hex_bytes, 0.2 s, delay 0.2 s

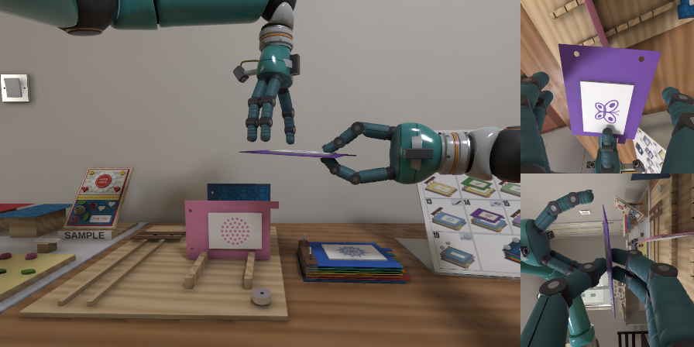R 119 -1 425, -92 -1 39, -1 100 0, 0, tips 0 -7 146, 12 9 147, -12 10 147. L 30 -34 464, 1 100 -1, 45 0 89, 126, tips 0 72 145, 12 -72 146, -12 -71 147. Base. Head 36 4. Camera 213, 0 8 100, 100 0 0

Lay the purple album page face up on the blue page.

800800800800800800FFF80080080080080080080080080080380382D7D384580E000800800800800800800800800800800800800800800
